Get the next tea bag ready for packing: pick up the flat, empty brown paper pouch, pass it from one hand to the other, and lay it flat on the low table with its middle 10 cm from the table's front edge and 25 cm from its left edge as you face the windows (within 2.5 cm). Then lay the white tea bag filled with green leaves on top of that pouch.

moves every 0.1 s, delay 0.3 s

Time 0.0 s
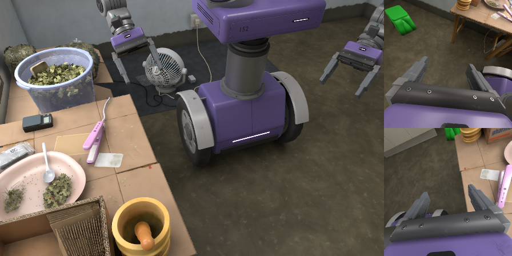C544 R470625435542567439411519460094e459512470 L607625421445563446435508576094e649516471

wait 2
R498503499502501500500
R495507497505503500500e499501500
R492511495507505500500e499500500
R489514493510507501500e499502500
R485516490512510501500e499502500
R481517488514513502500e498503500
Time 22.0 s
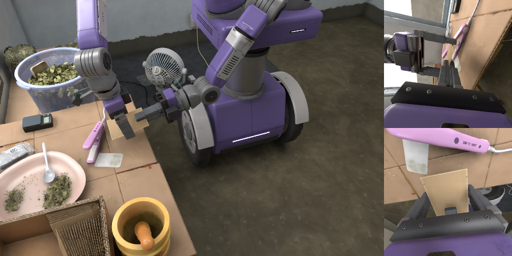C544 R455656415520598508463500593090e447553470 L462652418409520464519598507002e557582464

R501507501500500500496
R501507500
R501505500500500500496
R501503500
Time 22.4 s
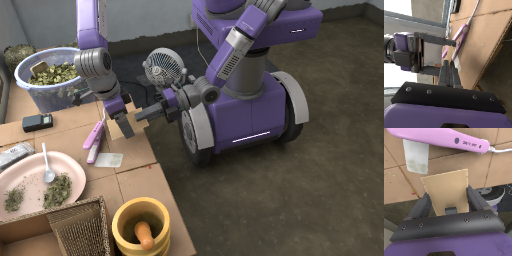C544 R455657415520598508463500593082e447554470 L462652418409520464519598507002e557582464

R500501500500500500496
L500500500
R500500500500500500497
L500501500500500500538
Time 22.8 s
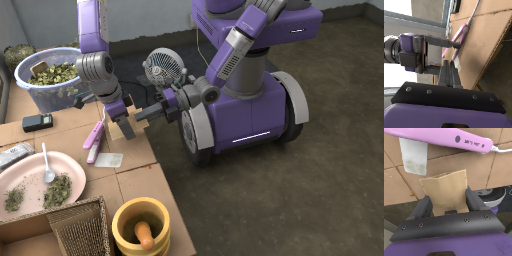C544 R456659415520598508463500593074e447555470 L462652418409520464519598508002e557582464

hold
hold
hold
hold
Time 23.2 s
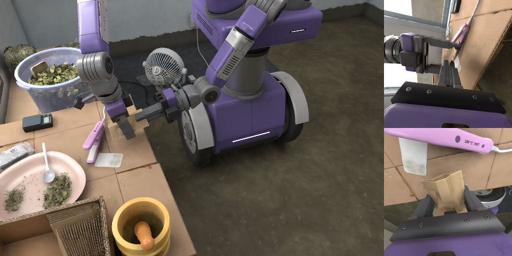C544 R456659416520598508463500593068e447555470 L462652418409520464519598507002e557582464

hold
hold
hold
L502499501
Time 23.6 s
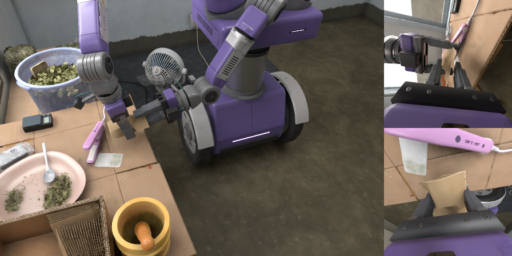C544 R456659415520598508463500593068e447555470 L462652418409520464519598507038e557583464

L510498504
L519496507
L527493510e510476488
R500499498 L533492511500500499507
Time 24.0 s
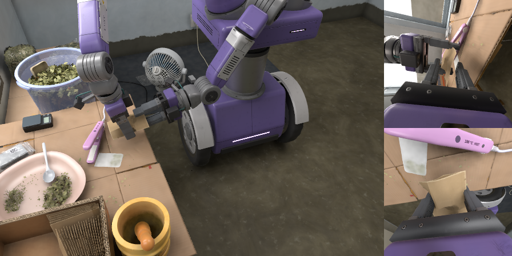C544 R456659415520598508463500593068e447555470 L464652419409520464519598508040e558581463

R501499490499500502500 L534492510502501494500
R503499480498500504500 L533493508505501488515
R503498471498501505500 L532494507506501485500
R504498465498501506500 L531494507506501485518
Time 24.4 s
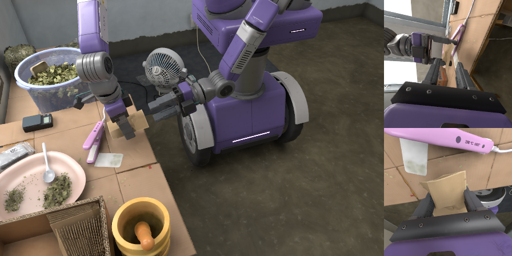C544 R456659415519598508463500593068e447555469 L476649423410522464521597508040e561572458

R505498462498500507500e512508476 L527495505505500487500
R505498462497500507500e514506475 L521496503504500490500
R504500462497500508500e516506475 L511498502502500494500
R504501462497500508500e517509475 L504499500501500498500
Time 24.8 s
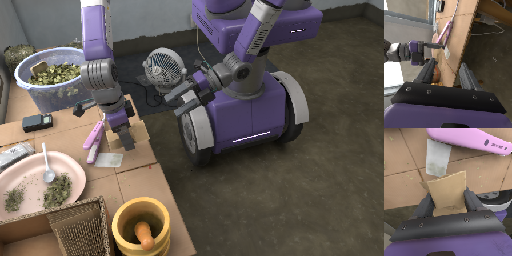C544 R458658399510599504464500593068e452557458 L491646426417545467542589516060e567550456

R504503467498500505500e517512476 L500500500
R503505472
R503508475
R504510477
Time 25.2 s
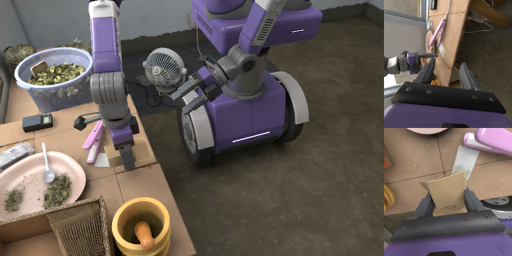C544 R459658385501600500464500593068e457560450 L494645427420550468547586518060e568547456

R504510481
R502507485
R501504492
hold
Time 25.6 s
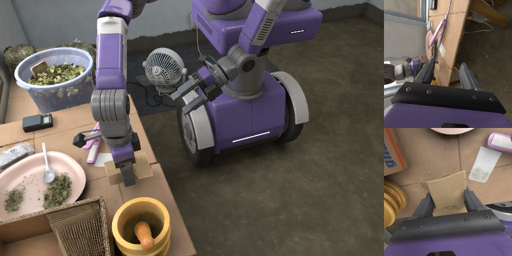C544 R461662374500600500464500593068e465568441 L494645427419550469547586518060e568547456

hold
hold
R500503500
R499508499
R499512499
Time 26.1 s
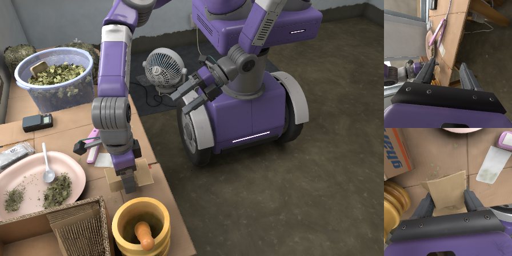C544 R461664371500600500464500593068e468572438 L494645427419550469547586518060e568547456

R500513500
R500511501499500500500
R499509500499500500526
hold
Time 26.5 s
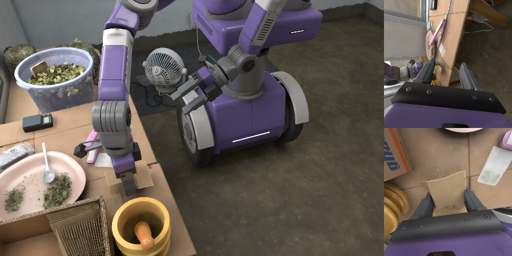C544 R461667371500600500464500593068e470574437 L494645427419550469547586518060e568547456

hold
hold
R500500500
hold
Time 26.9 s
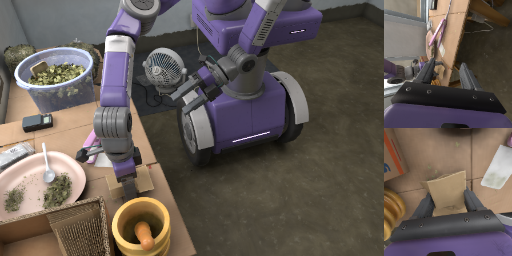C544 R461671371500600500464500593068e470577437 L494645427419550469547586518060e568547456

hold
hold
hold
hold
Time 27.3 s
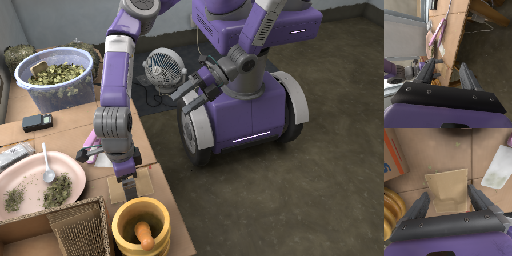C544 R461670371500600499464501593094e470577437 L494645427419550469547586518060e568547456

hold
hold
hold
hold
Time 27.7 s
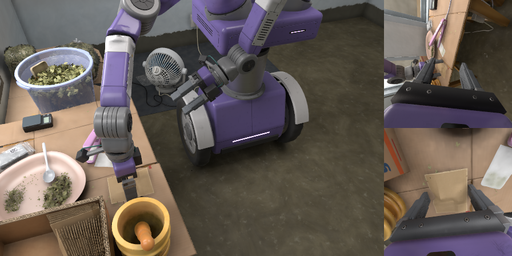C544 R461670371500600499464501593094e470577437 L494645427419550469547586518060e568547456

hold
hold
hold
R500492500
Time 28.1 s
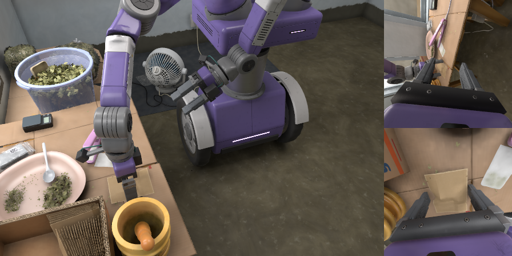C544 R461670371500600499464501593094e470577437 L494645427419550469547586518060e568547456

R500483500
R499475501
R497473504501501500494
R490480513501506499500
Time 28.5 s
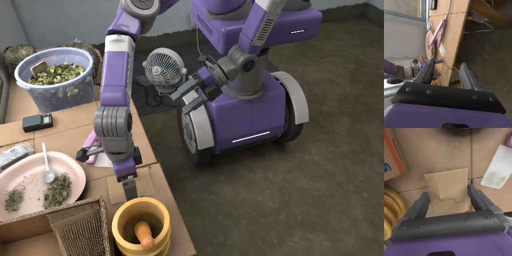C544 R461669371500600499464500593094e470576437 L494645427419550469547586518060e568547456

R483489522501512499487
R478496527500515500500
R476499529500516500492
R474501531500517500500
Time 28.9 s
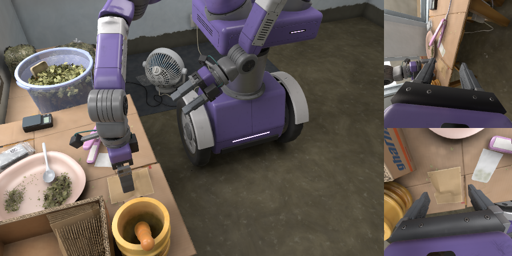C544 R459659374500600500467500595094e465567441 L494645427419550469547587518060e568547456

R475503529500516500497
R481508522500512500500
R488514515501507500500
R495518508501503500500
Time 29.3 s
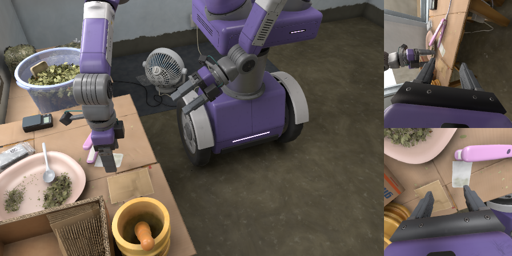C544 R448658386500600500491500600073e457561450 L494645427419550469547586518060e568547456

R498518503500501500500
R499516500
R500512500
R500507500500500500500
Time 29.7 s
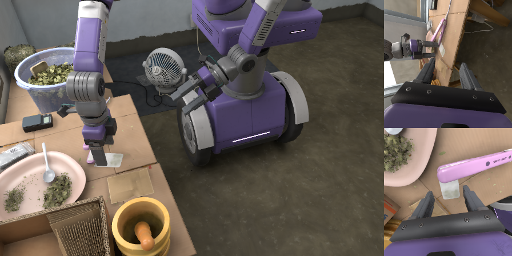C544 R443663393500600500504500600070e454563454 L494645427419550469547586518060e568547456

hold
hold
hold
R500501500
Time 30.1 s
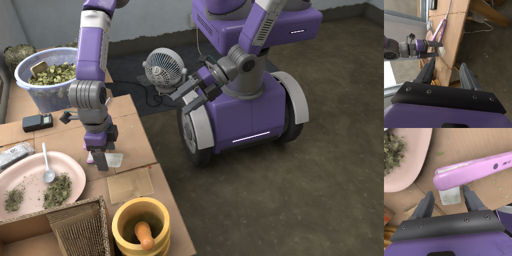C544 R442669394500600500504500600070e454567453 L494645427419550469547586518060e568547456

R499503501
R498504501
R498504501
R500504500
R500504500
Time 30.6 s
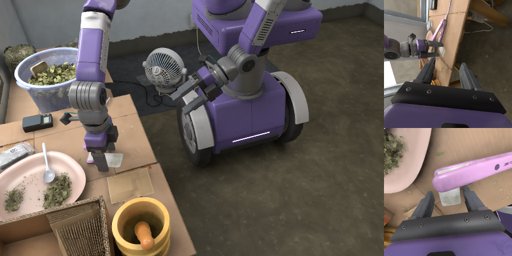C544 R442670394500600500504500600070e455567453 L494645427419550469547586518060e568547456

R500505500
R500505500
R500500500
hold
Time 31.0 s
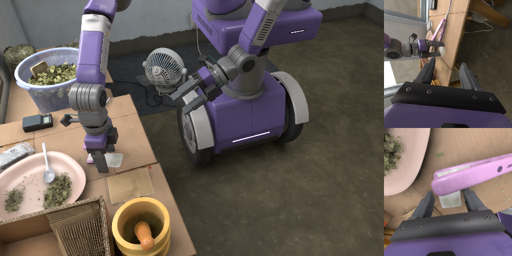C544 R442671394500600500504500600070e455569453 L494645427419550469547586518060e568547456

hold
hold
hold
hold
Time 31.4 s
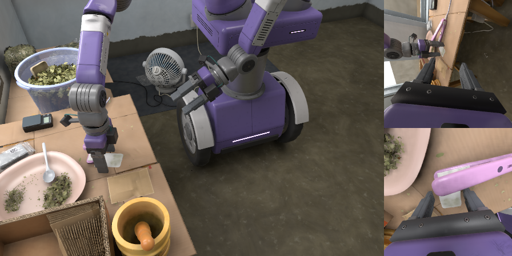C544 R442671394500600500504500600070e455569453 L494645427419550469547586518060e568547456

R500501500499500500495
R500502500499500500466
hold
R500502499500500500500
hold
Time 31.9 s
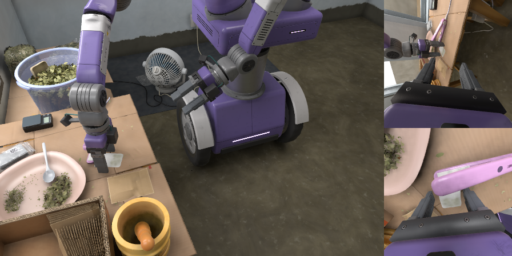C544 R442671394500600500504500600070e455569453 L494645427419550469547586518060e568547456

hold
hold
hold
hold
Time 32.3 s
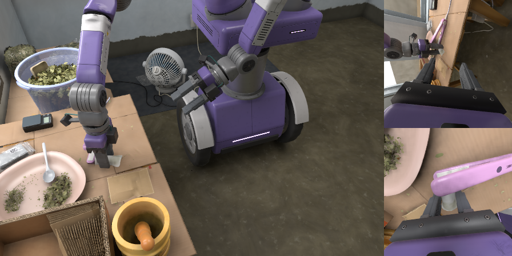C544 R442671394500600500505500600037e455569453 L494645427419550469547586518060e568547456

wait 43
R501498500
R503493500
R504485499
R505480499
R505482500
R503488500
R501494500
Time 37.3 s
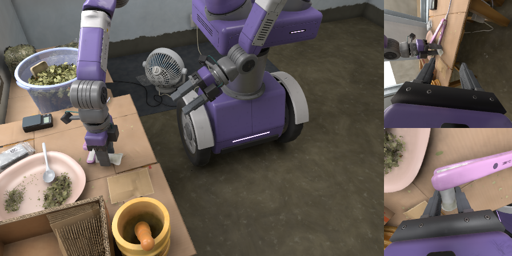C544 R443668394500600500504500600036e454565454 L494645427419550469547586518060e568547456

hold
hold
hold
R507499491500496500500
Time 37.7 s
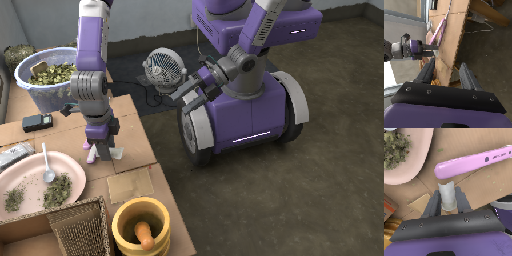C544 R444662394500600500504500600036e454561454 L494645427419550469547586518060e568547456

R514498482500491500500
R520497473500486500500
R523498469500483500500
R525498466500483500500
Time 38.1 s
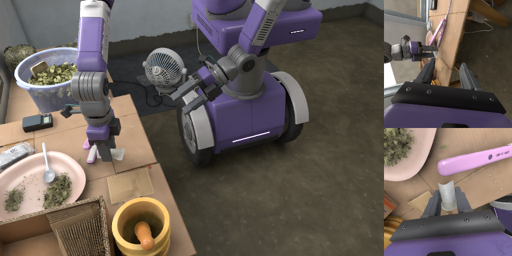C544 R446662391500600500500500600036e454561454 L494645427419550469547586518060e568547456

R524499468500484500500
R518503476500487500500
R511509484500491500500
R506514491
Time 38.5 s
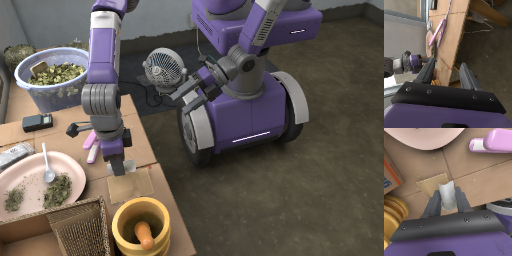C544 R458661376500600500473500596036e464567442 L494645427419550469547586518060e568547456

R502516497
R500514500
R500510500
R500506500
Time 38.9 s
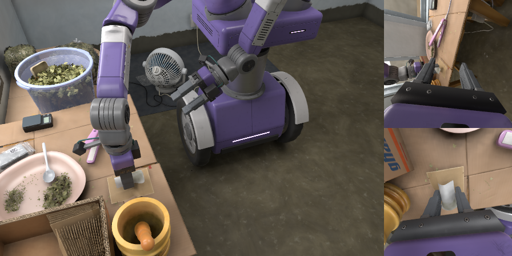C544 R461665371501600500465500594036e469572438 L494645427419550469547586518060e568547456

hold
R500500500
hold
hold
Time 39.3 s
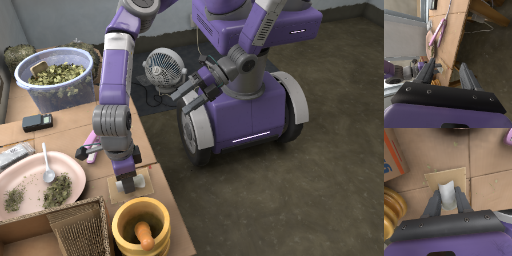C544 R461669371500600500465500594036e470576437 L494645427419550469547586518060e568547456

hold
hold
hold
hold
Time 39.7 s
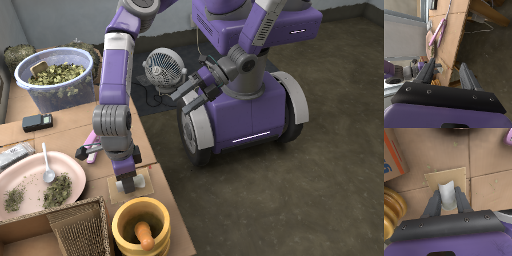C544 R461669371500600500465500594036e470576437 L494645427419550469547586518060e568547456

hold
hold
hold
hold
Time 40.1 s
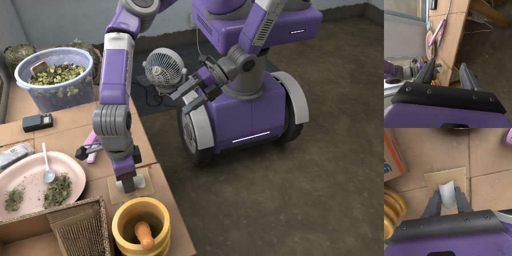C544 R461669371500600500465500594036e470576437 L494645427419550469547586518060e568547456

R500500500500500500530
hold
hold
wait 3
R500499500
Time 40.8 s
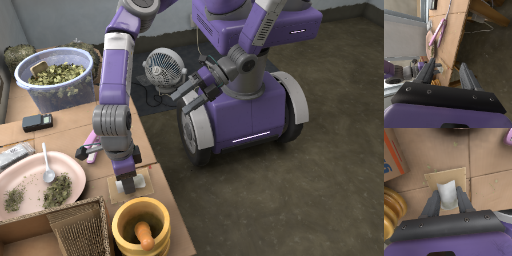C544 R461669371500600500465500594049e470576437 L494645427419550469547586518060e568547456

R500489500
R499478501499500500503
R498474504494500500500
R497477507489500498507
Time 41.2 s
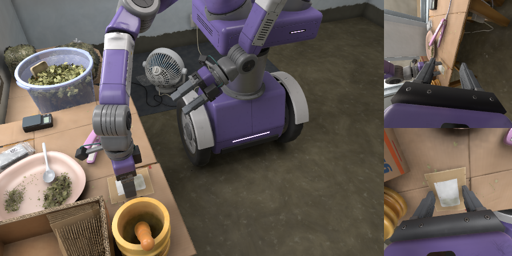C544 R461669371500600500465500594066e470575437 L494645427419550469547586518060e568547456

R496479510486500497500
R496480512484500497511
R496480513484500497500
R496481512485500498503
